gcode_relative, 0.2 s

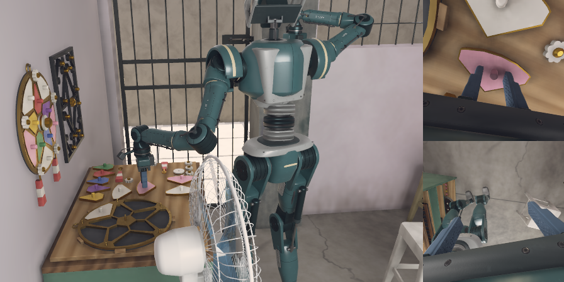R 285 -304 455, 0 0 -100, 0 -100 0, 110. L 138 529 44, 0 1 -100, 98 -20 0, 34. Base. Camera -1289 934 753, 84 -42 -34, -45 -89 -1

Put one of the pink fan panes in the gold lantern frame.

T2 G91 G1 X-0.2 Y0.2 Z-3.0
